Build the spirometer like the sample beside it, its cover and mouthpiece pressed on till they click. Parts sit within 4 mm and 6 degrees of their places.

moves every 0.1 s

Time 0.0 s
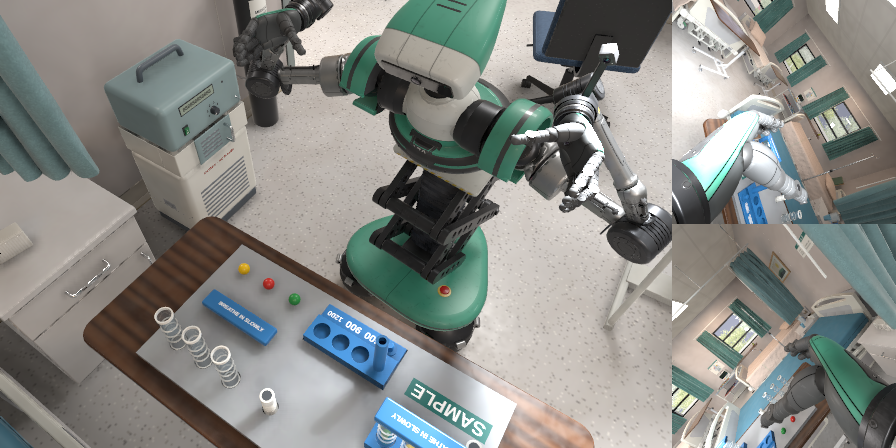C551 R467632465509509401401493490096t515488623i521606624m504606625r487607622l472604602e450700546 L574627381414495450451488586096t515512623i521394624m504394625r487393622l472396602e649692399

hold
R501496501e501496507 L501497501
R502489502e506485520 L502490502e499492500
R503481504499500501500e511474529 L503481503499500501500e499485501
R503474504e513466532 L503474504e501478503
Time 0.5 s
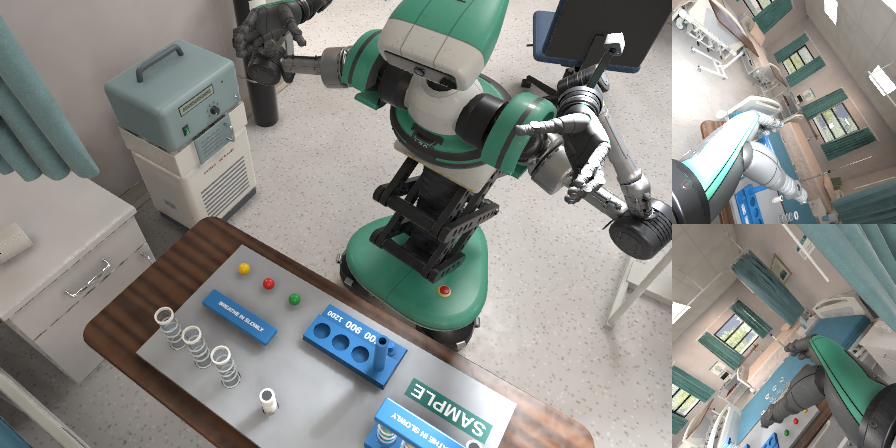C551 R468627466509508401401492490096t515488623i521606624m504606625r487607622l472604602e452694552 L575622381414493450451489586096t515512623i521394624m504394625r487393622l472396602e649689400

R502472502e513463529 L502473503e503474504
R500472500e512464523 L501473501e501474503
R500477500e510471517 L500478499e497480501
R500480499e509474514 L499480499e496483500
R499481499e509475513 L498481499e495484500
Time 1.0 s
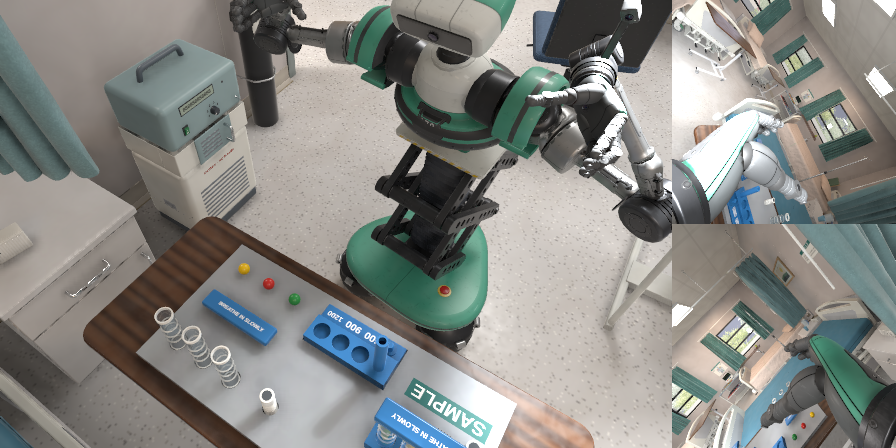C551 R468614466510508401401492490096t515488623i521606624m504606625r487607622l472604602e458677564 L576609382414493450451489586096t515512623i521394624m504394625r487393622l472396602e649677401

R499479500e509473514 L499480499e494483500
R500481500e508474513 L499482499e493485500
R499482499e508475512 L499483499e493486499
R498484498e507476511 L499484499e491488499
R498485498e508476511 L498485498501500499500e487490498
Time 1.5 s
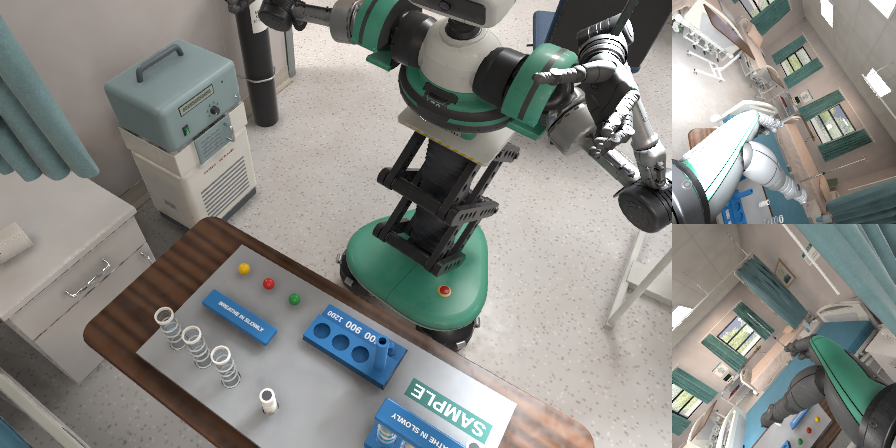C551 R468605466510508401401492490096t515488623i521606624m504606625r487607622l472604602e462664570 L575600381414493450451489586096t515512623i521394624m504394625r487393622l472396602e646669401

R499489498e508479511 L498489498e482497499
R499495499501501499500e506486509 L498495498e481503498
R499500499e503494505 Le487505498
Re500499502
hold
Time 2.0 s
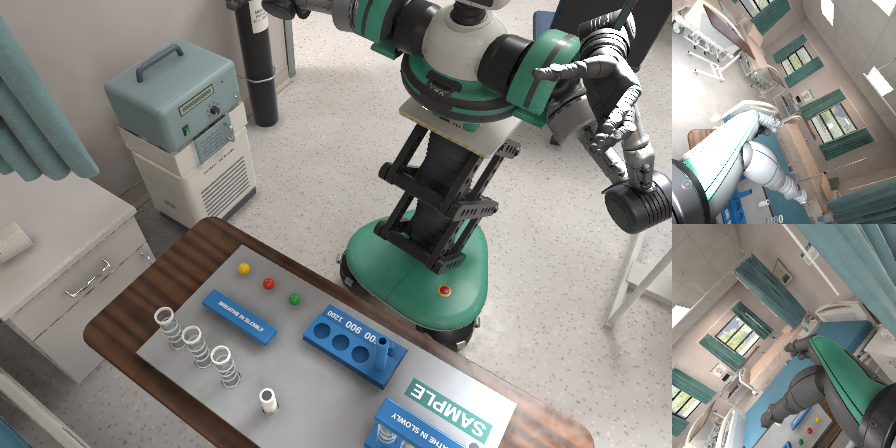C551 R467603465509509401401493490096t515488623i521606624m504606625r487607622l472604602e464658574 L574598381414495450451488586096t515512623i521394624m504394625r487393622l472396602e639670400

hold
hold
B504500502
B511500506
B519500511
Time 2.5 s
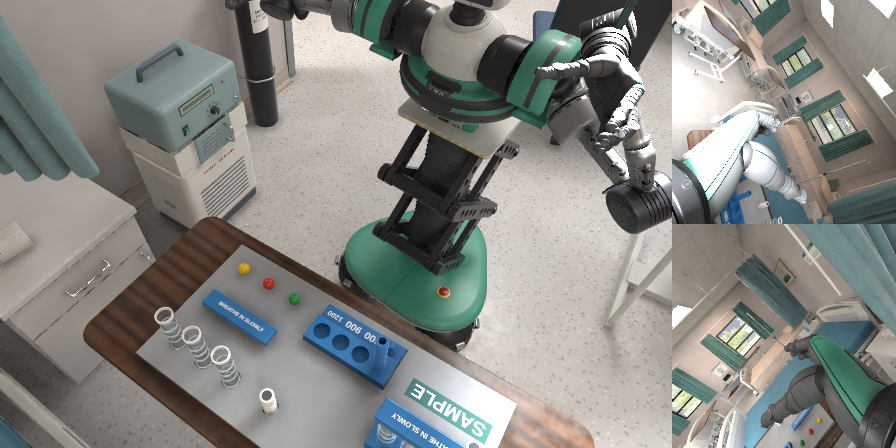C551 R467603463510509401401493489096t515488623i521606624m504606625r487607622l472604602e463658572 L575597380414494449450488586096t515512623i521394624m504394625r487393622l472396602e639670399

B527500515
B534500519
B539501522
R499500499 B541501523
B541501523
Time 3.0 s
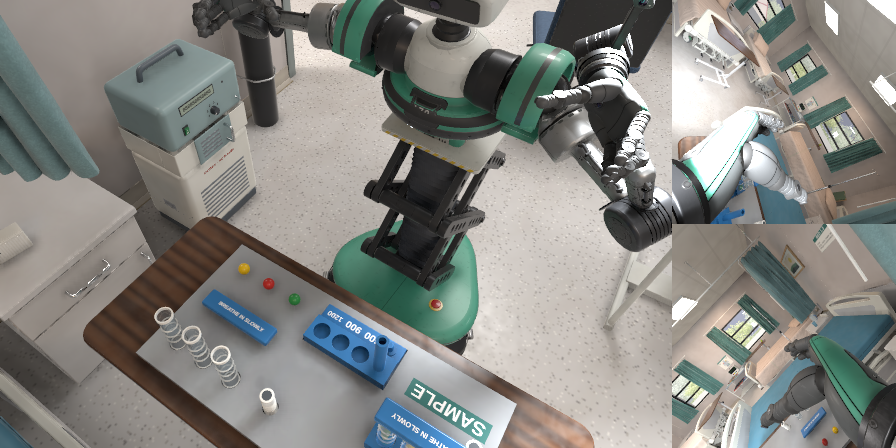C551 R458603440517509402402493482096t515488623i521606624m504606625r487607622l472604602e448658550 L572598364418494443444488582096t515512623i521394624m504394625r487393622l472396602e635670390

B540500523
B537500521
B532500518
B525501514
B518500510
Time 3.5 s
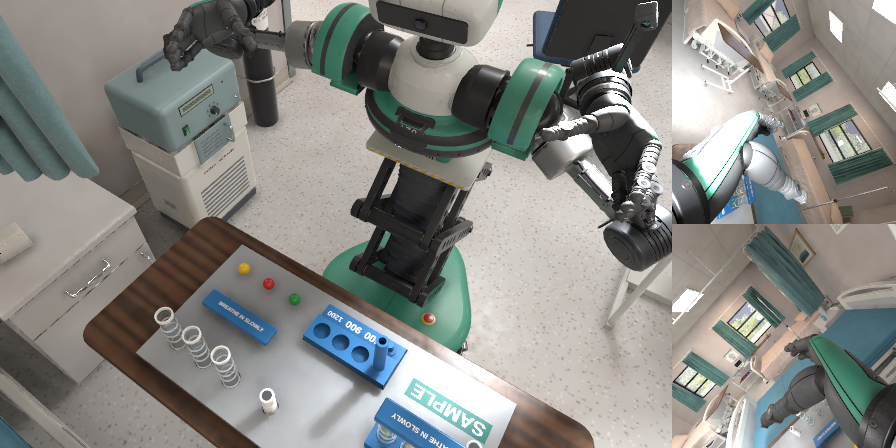C551 R452604419523509403403494476096t515488623i521606624m504606625r487607622l472604602e434658527 L570598351422495438439488578096t515512623i521394624m504394625r487393622l472396602e632670381

B509500505
hold
hold
hold
hold
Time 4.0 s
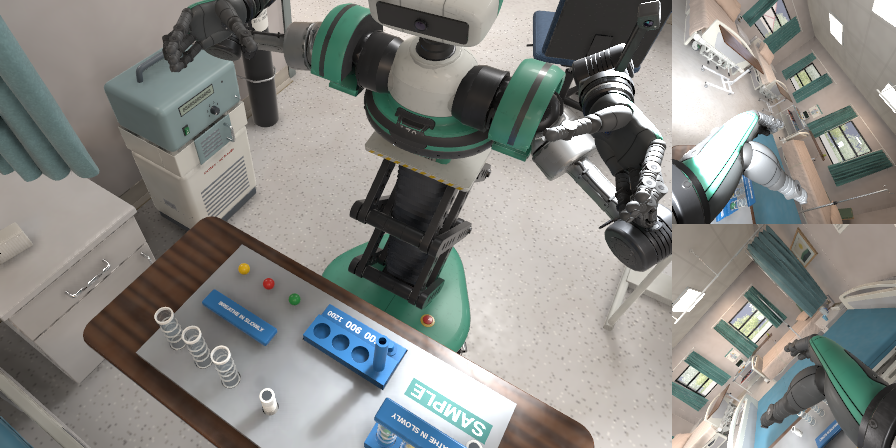C551 R452603418524509403403493475096t515488623i521606624m504606625r487607622l472604602e433658525 L571598351422494437438488578096t515512623i521394624m504394625r487393622l472396602e632670380

hold
hold
Ri499500500m500490500r500497501
Ri497500500m500466493r500476499l501488505
Ri495500500m501445471r501442481l504457504
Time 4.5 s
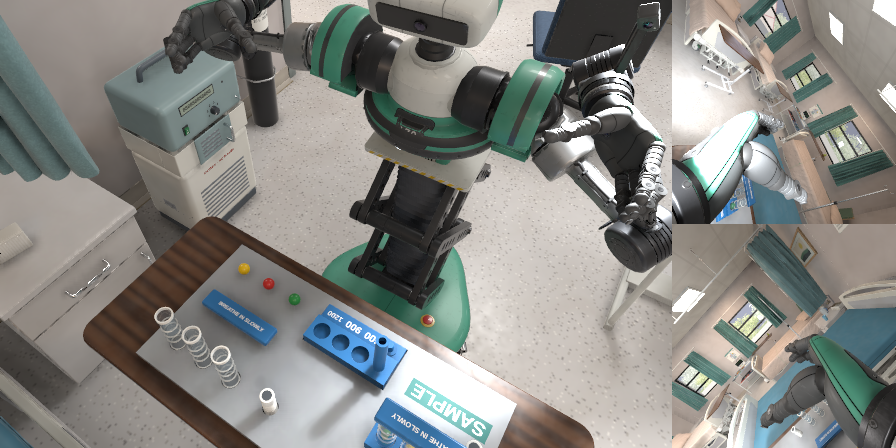C551 R452603418524509403403493475091t515488623i519606624m504582622r487591622l473597606e433658524 L571598351422494437438488578096t515512623i521394624m504394625r487393622l472396602e632670379

Ri495500500m502451457r502440455l507437480
Rm502473461r503462450l506450456
Rm501492480l503478458
Rm501497492r501499489l500498476
Rm500500495r500500498l500501494
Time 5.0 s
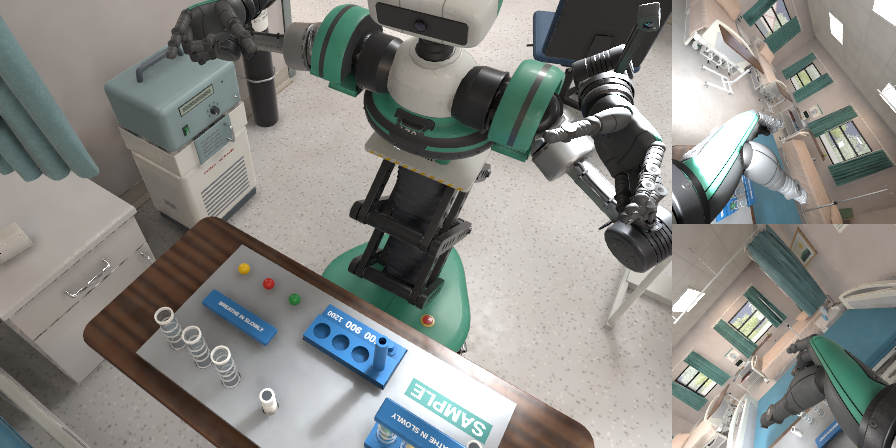C551 R452603418524509403403493475071t515488623i515605624m506543578r490539570l478538562e433658525 L571598351422494437438488578096t515512623i521394624m504394625r487393622l472396602e632670379

Rr500501496l500501496
Li499500500m500510500r500504501
Rr500500498 Li497500500m500534493r500524499l501512505
Rr500500499 Li495500500m501555471r501558481l505543504
Li495500500m502549457r502559455l507563480
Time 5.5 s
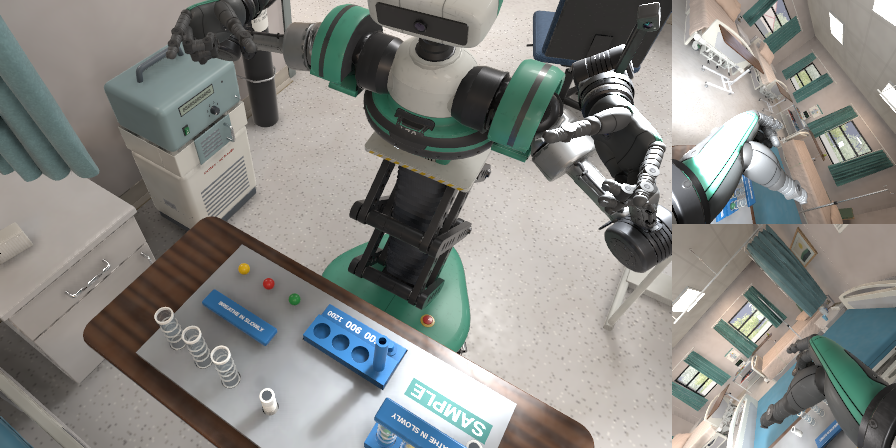C551 R452603418524509403403493475072t515488623i515605624m506544575r490540567l478539560e433658525 L571598351422494437438488578079t515512623i517395624m505441608r488438613l475425609e632670379

Lm502527462r502538451l505550456
Lr502511468l503522458
Lm501503492
Lm500500494
L500500500t500498501i500508502r500499495l500499496
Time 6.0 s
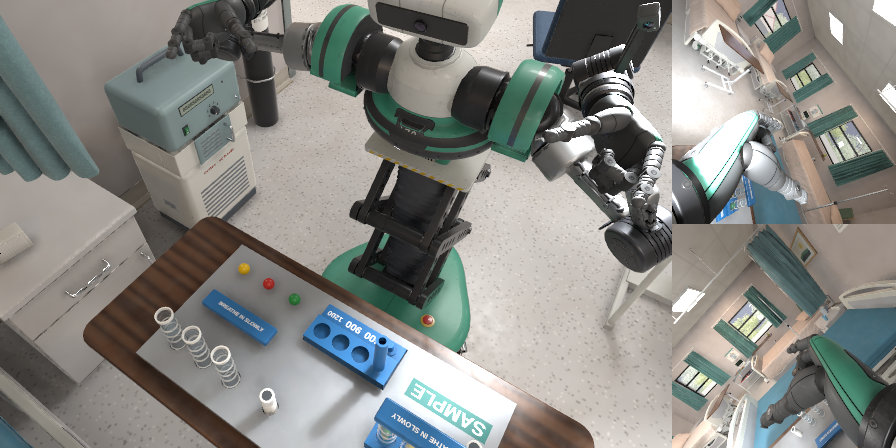C551 R452603418524509403403493475072t515488623i515605624m506544575r490540567l478539560e433658525 L571598351422494437438488578071t515512623i515395624m506457576r490461571l479462563e632670379

L496502499501501498500t500493502i500513502
L491506498502502496500t500488501i500516501
L481513494504504491500t500487501i500512500r500500499l500500499
L472520489506505487500t500490500i500510500
L463527485507507483500i500512500
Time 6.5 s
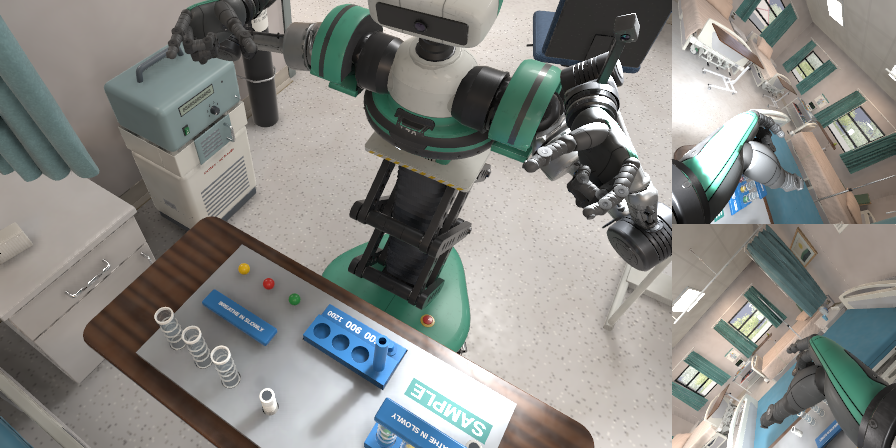C551 R452603418524509403403493475072t515488623i515605624m506544575r490540567l478539560e433658525 L562605347419510442441492581045t515496626i515416626m506456574r490460566l478461560e632668379

L458531483509508482500t500497498i500512500
L456534482510508480500t500492500i500504500
L457536482509508480500t500489500i500504500
L458538483509509481500t500489500
L458539484508509482500t500490500i500503500
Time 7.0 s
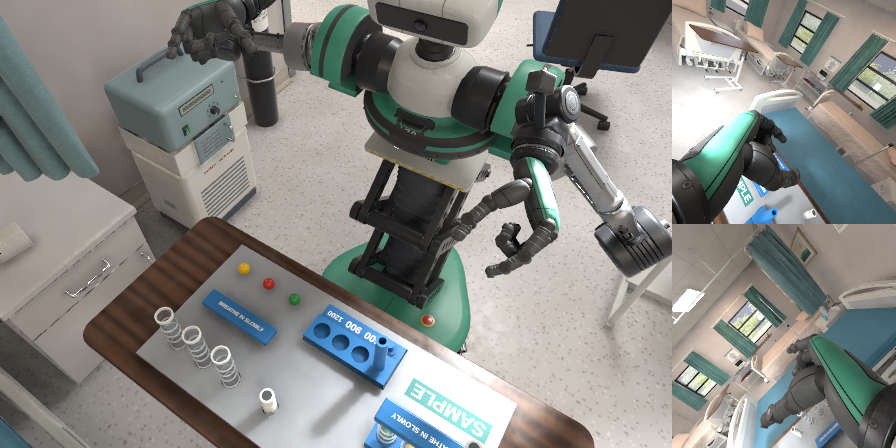C551 R452603418524509403403493476072t515488623i515605624m506544575r490540567l478539560e433658525 L540624339421545459452496588029t515485625i515426626m506456574r490460566l478461560e623665374

L457539485507508483500t500490499i501514498m500500499r500500499l500500499
L457539486506507485500t500501500i500501500m500500501r499500500l501500500e473503492
L457539487505505488500t500497499i500502499m500500501r499500500e474505493
L457538487503504492500t500501500i499494500m500500501r500500501e474507495
L456538489501503495500t500499500
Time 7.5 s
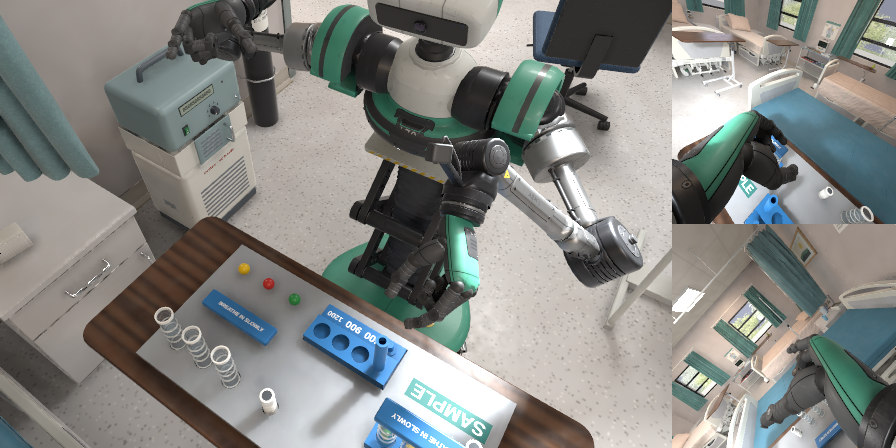C551 R452603418524509403403493476072t515488623i515605624m506544575r490540567l478539560e433658525 L518645333430565472461498592022t515480624i515429625m506456575r490460566l479461560e609668370

L455536490500503497500
L455535492
L455535493499501499500
L456536494499500498500r500500499
L456537495500500497500e469508503
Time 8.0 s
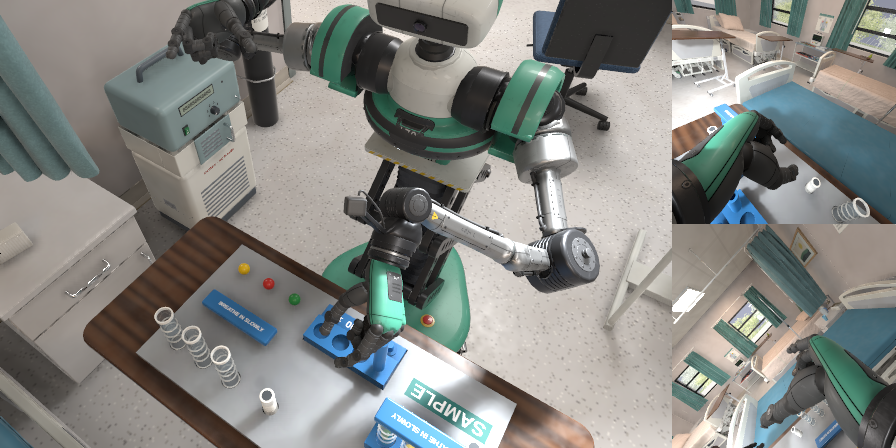C551 R452603418524509403403493476072t515488623i515605624m506544575r490540567l478539560e433658525 L495664329432568473463500593023t515480624i515427625m506456575r490460566l479461560e594674370

L459538495501500497500e471506504
L463540494501501496500
L470543495501501496500
L477545496501500497500
L486545497
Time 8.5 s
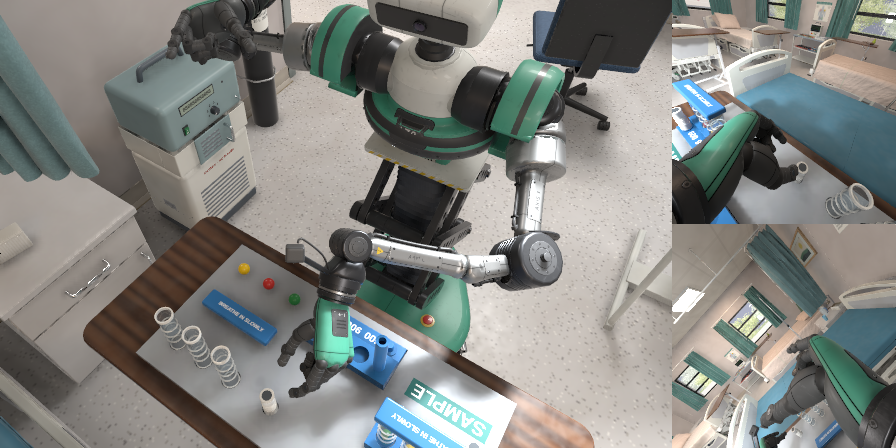C551 R452603418524509403403493476072t515488623i515605624m506544575r490540567l478539560e433658525 L478686327437573476464500593023t515480624i515427625m506456575r490460566l479461560e581678373

L492543497e499514506
L496535498
L497524498
L498514499
L499506500
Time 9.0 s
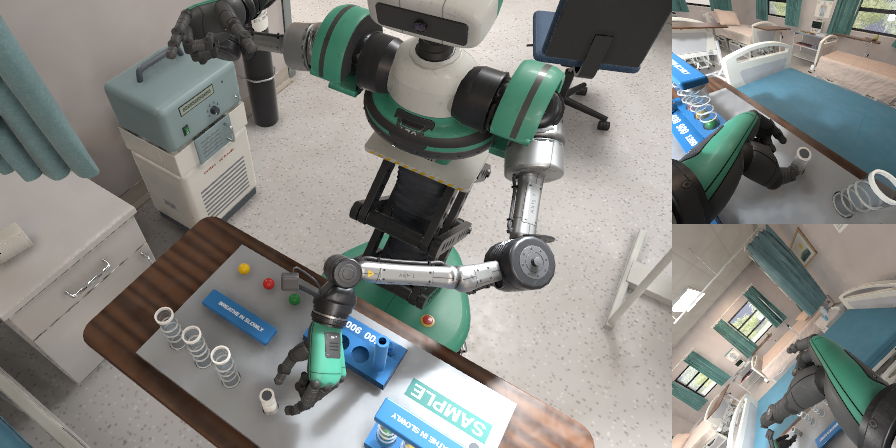C551 R452603418524509403403493475072t515488623i515605624m506544575r490540567l478539560e433658525 L476700326436573475464500593023t515480624i515427625m506456575r490460566l479461560e580684376

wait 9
L500499501
hold
hold
hold
hold
L498502501
L495505501
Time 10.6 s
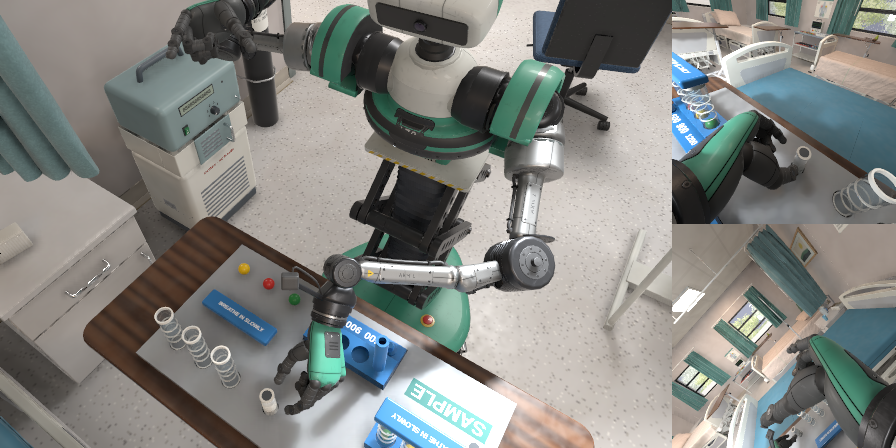C551 R452603418524509403403493475072t515488623i515605624m506544575r490540567l478539560e433658525 L476700326436573475464500593023t515480624i515427625m506456575r490460566l479461560e580684376

L491509502
L489511501
L489512500500501500500
L491512498t500497500i500501501
L493509498t500495500i500503501
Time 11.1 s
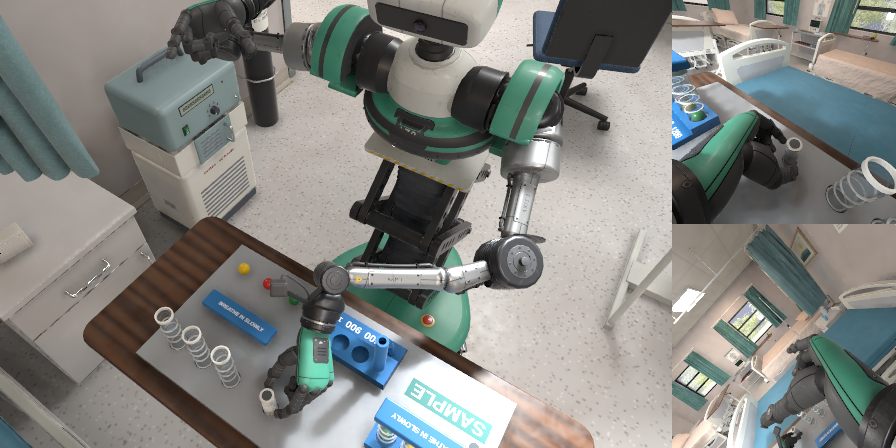C551 R452603418524509403403493475072t515488623i515605624m506544575r490540567l478539560e433658525 L471706326436573476465500594023t515479624i515427625m506456575r490460566l479461560e576685377

L495506498t500495500i500504500
Lt500496500i500506500
L499501500t500496500i500506500
Lt500496500i500505500
Lt499496500i500506500
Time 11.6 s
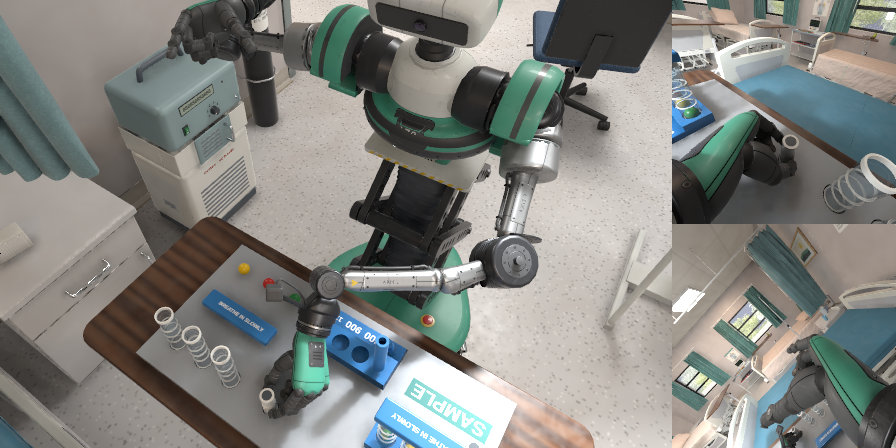C551 R452603418524509403403493475072t515488623i515605624m506544575r490540567l478539560e433658525 L469707326436573476465500594012t515472624i515434626m506457575r490460566l479461560e574686378

Lt500496500i501506500
Lt500497499i500504499
Lt501489497i502511496m500500497r500500498l500500498
Lt502482494i503517493r500500497l500500497
Lt502480493i503518493m500500497r500500497
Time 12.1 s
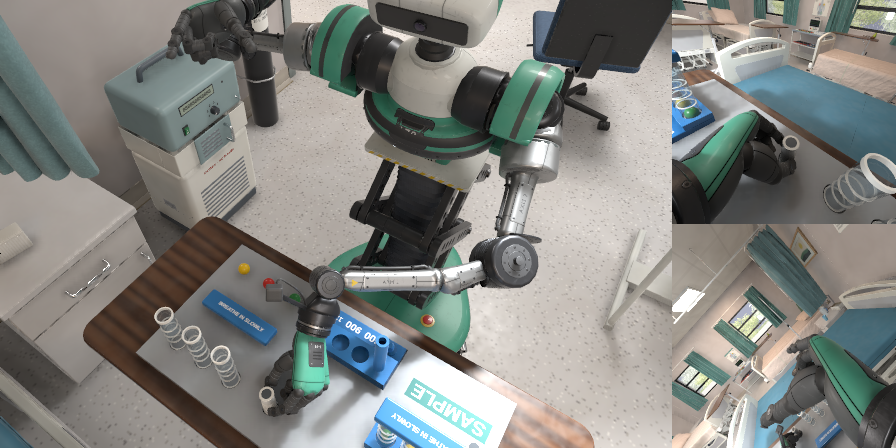C551 R452603418524509403403493475072t515488623i515605624m506544575r490540567l478539560e433658525 L469707326436573476465500594009t515471624i516438625m506456572r490460564l479461558e574686378

L500498500t502480493i503518493m500500497r500500497l501500497
L500496500m500500497r500500497
L501491501t502481494m500500497r500500497l501499498
L503486504i502519493m500500497r500500497l500499498e502493496
L507481509
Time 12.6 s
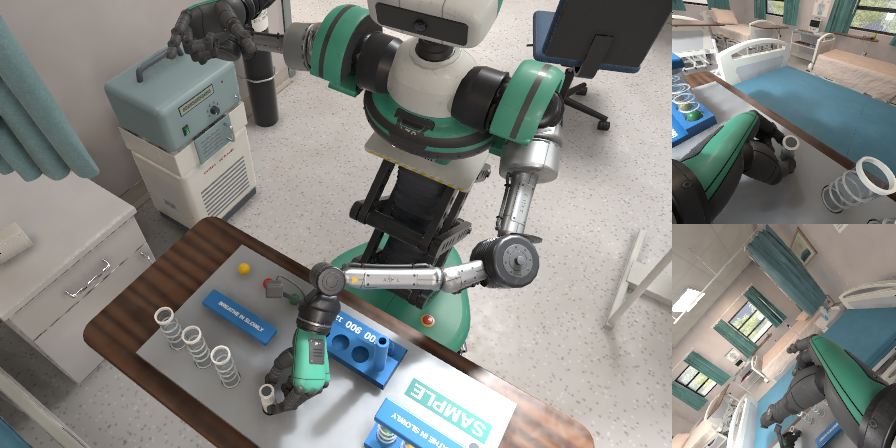C551 R452603418524509403403493475072t515488623i515605624m506544575r490540567l478539560e433658525 L470704326436573476465500594008t515470624i517438625m506456568r490460560l479460554e575685377

L512479516m500500497r500499497l500500498
L520482523
L527486530m500500497l500499498
L534490535501500500500e531506497
L538494538m500499498r499499499e534506498
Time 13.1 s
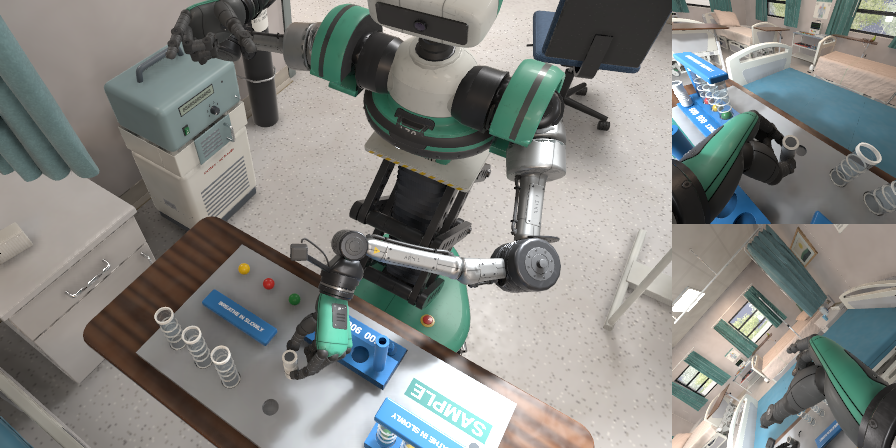C551 R452603418524509403403493475072t515488623i515605624m506544575r490540567l478539560e433658524 L481696339436573476465500594008t515470624i516438625m507456564r490459557l478459552e585686376

L540496539e534506500
L540497538e533505502
L540498533r500498499l500499499e534503503
L541499526e535501504
L541500517e538498504
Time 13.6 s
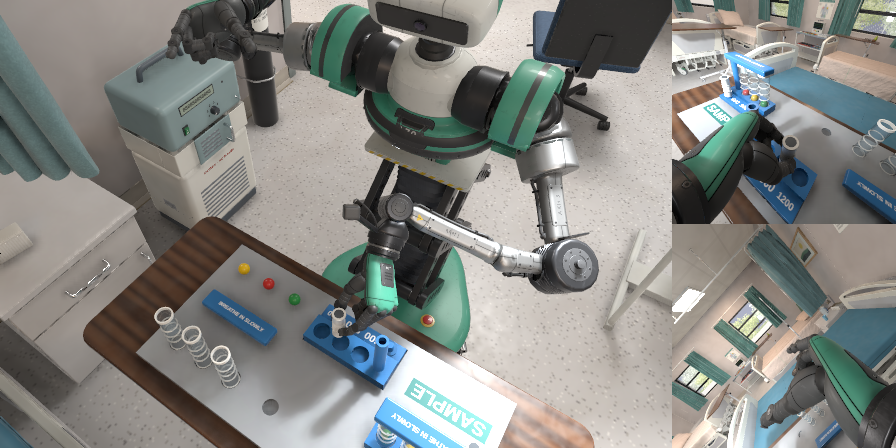C551 R452603418524509403403493475072t515488623i515605624m506544575r490540567l478539560e433658525 L502694356436573476465500594009t515470624i516438625m507455563r490457556l478458551e603688377

L540501507e541494505
L536502499e540491506
L530503493e536489507
L523504489
L517505487
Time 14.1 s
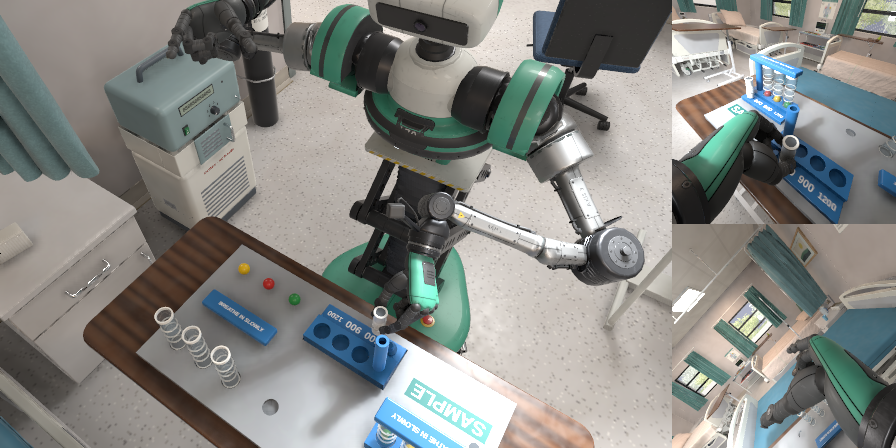C551 R452603418524509403403493475072t515488623i515605624m506544575r490540567l478539560e433658525 L519696355436573476465500594009t515470624i516438625m507455563r490457556l478458551e622683380

L512506487
L508505489
L505503493
L502502497
hold
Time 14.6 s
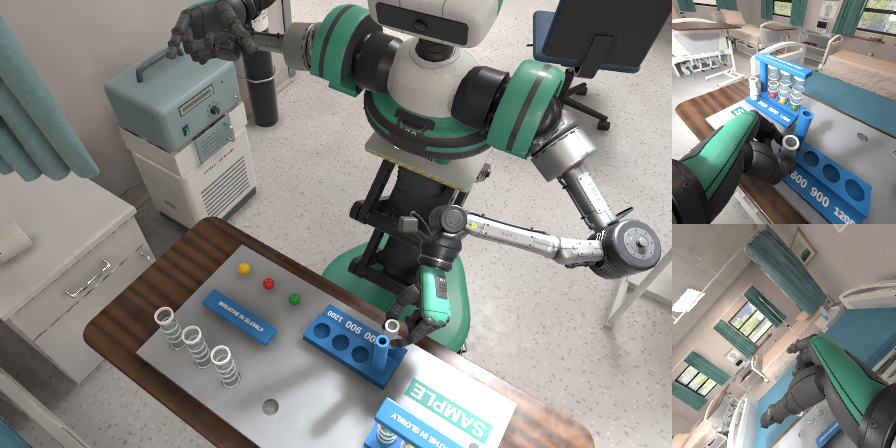C551 R452603418524509403403493475072t515488623i515605624m506544575r490540567l478539560e433658525 L522698351436573476465500594009t515470624i516438625m507455563r490457556l478458551e627681381

L500501500
hold
hold
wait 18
L501500500
L501501499t503477492i503521492
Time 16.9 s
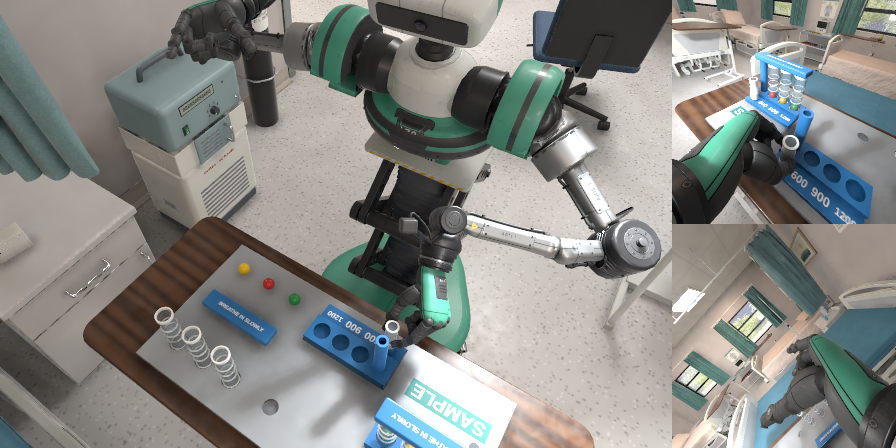C551 R452603418524509403403493475072t515488623i515605624m506544575r490540567l478539560e433658525 L523698351436573476465500594009t515470624i515438625m507455563r490457556l478458551e628681381

L501503499501500500500t503476492i504522492
L501505499
L501506500
L500506500
L500506500
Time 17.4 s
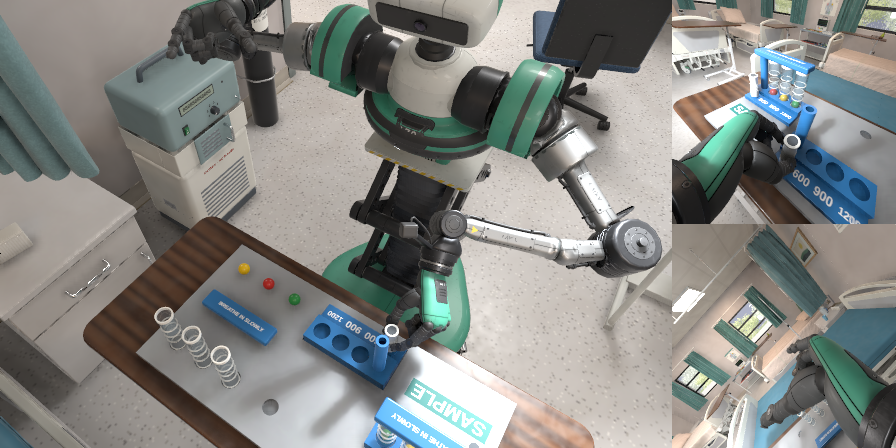C551 R452603418524509403403493475072t515488623i515605624m506544575r490540567l478539560e433658525 L523701351436573477465499594008t517469624i518437626m507455563r490457556l478458551e628682382

L500507500
L500509500
L500511500
L500513499
L500514499
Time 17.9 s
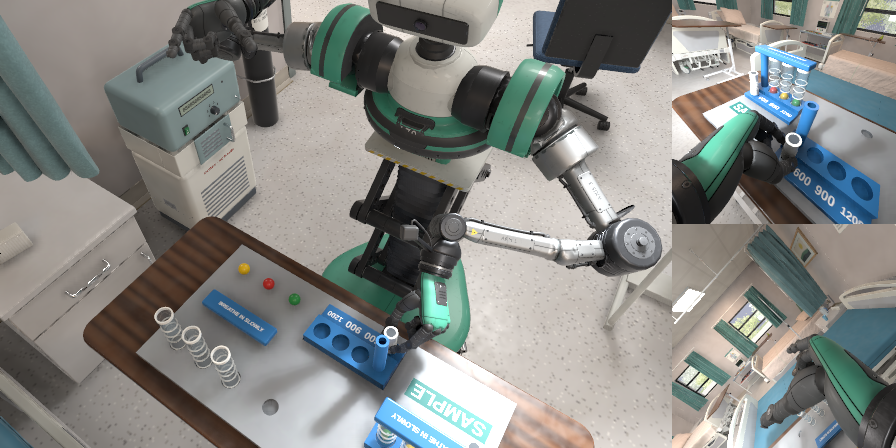C551 R452603418524509403403493475072t515488623i515605624m506544575r490540567l478539560e433658525 L523703350435572476465500594008t519469624i518437626m507455563r490457556l478458551e629682383

L500514500
L500515500t498478492i501524490
hold
hold
hold
hold
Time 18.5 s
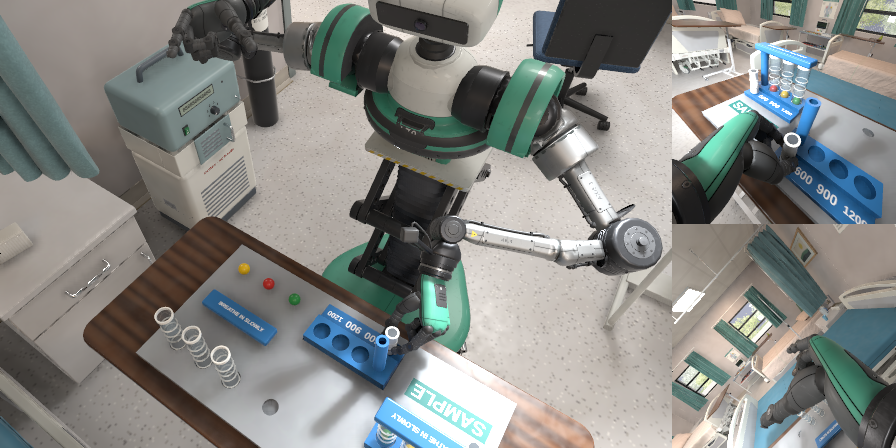C551 R452603418524509403403493475072t515488623i515605624m506544575r490540567l478539560e433658525 L523704351435572476465500594008t520470624i515438625m507455563r490457556l478458551e630683383

L499506500t498478492i504522491
L499503500t498480493i504521492
L499499499i504520493
L499496500t498481494i503519493
L499495500
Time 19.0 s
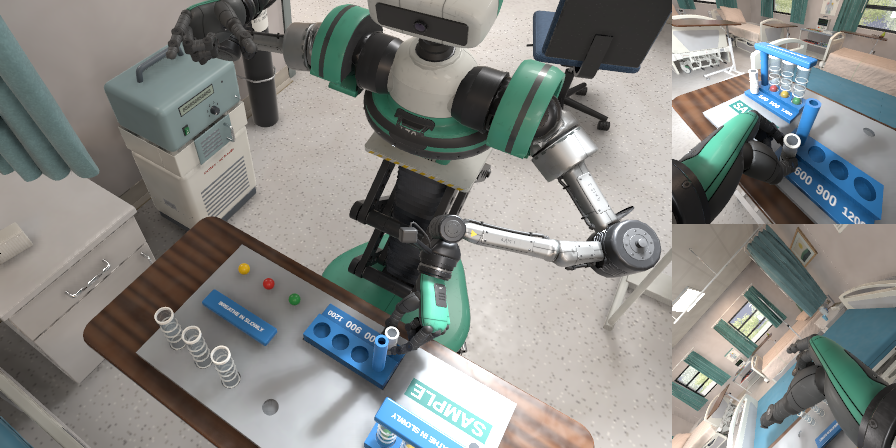C551 R452603418524509403403493475072t515488623i515605624m506544575r490540567l478539560e433658525 L523703350436573477465499594008t518470624i516437625m507455563r490457556l478458551e629683383

L499495500t499482494i502519493
hold
L501498500i503518494
hold
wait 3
Lt501482495
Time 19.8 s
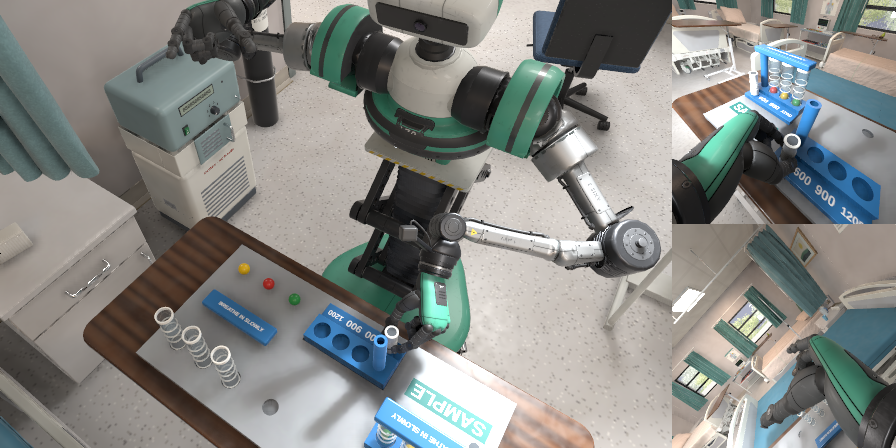C551 R452603418524509403403493475072t515488623i515605624m506544575r490540567l478539560e433658525 L523702350436573477465499594009t518470624i515437625m507455563r490457556l478458551e629683383

hold
hold
hold
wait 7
Lt502483494
hold
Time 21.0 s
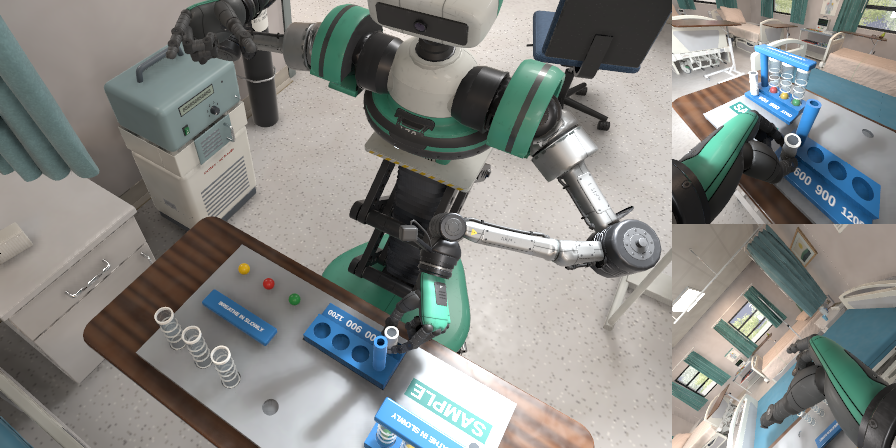C551 R452603418524509403403493475072t515488623i515605624m506544575r490540567l478539560e433658525 L523702350436573477465499594008t519470624i515437625m507455563r490457556l478458551e629683383

hold
hold
hold
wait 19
R499503498501498496500t500503501i500492502 L500501500t501487496i502514496
R499509496503496491500t500508502i500486502 L500502500t500496499i500505499
